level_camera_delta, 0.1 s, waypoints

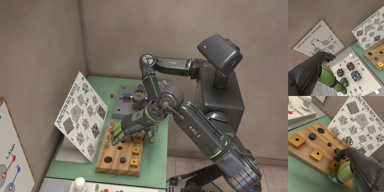R 1 1104 997, 0 100 0, -100 0 9, 48, tips 15 16 124, 24 78 126, 6 79 126, -10 40 66, -21 39 60. L -13 702 632, 0 100 0, 100 0 -10, 96, tips 15 12 123, 21 -106 124, 4 -106 125, -13 -107 122, -28 -104 102. Base. Camera 1173, 2 63 77, 100 -3 0

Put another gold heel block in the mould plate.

R500500500501501500484t500512500i500488500m500488500r500500500l500500500 L500500500500500500500 B500500500
